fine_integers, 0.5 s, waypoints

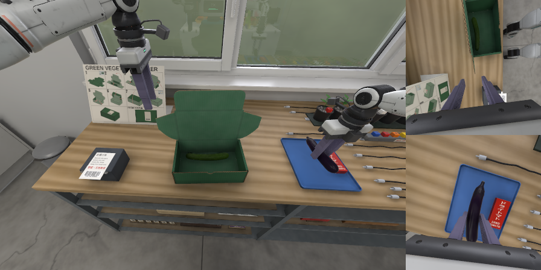R 508 -465 73, 1 0 -100, 8 -100 1, 35. L 583 177 273, 0 0 -100, -100 -2 0, 50. Base. Head 0 45. Camera 151 0 543, 71 0 -71, 0 -100 0
50792,-46459,7318,31340,1276,88,3532,58338,17708,27302,22464,-21953,9,5009,0,0,0,-6,7869

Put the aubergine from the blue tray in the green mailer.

49797,-37459,11318,29404,10976,3,3176,58276,17759,27279,22464,-21953,10,5009,3,-2,2,13,7865
